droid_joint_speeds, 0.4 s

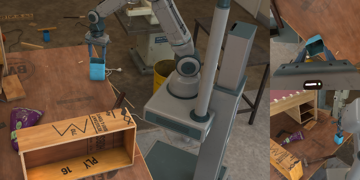R joints -23 24 -21 110 11 48 76, 523 45 142, 0 0 -100, 99 16 0, 59. Torso joints 451. Camera -342 1425 1137, 34 -73 -59, -89 -46 6

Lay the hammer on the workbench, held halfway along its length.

[0.05, -0.33, 0.26, 0.43, 0.50, -0.03, -0.22, 0.46, 0.000]
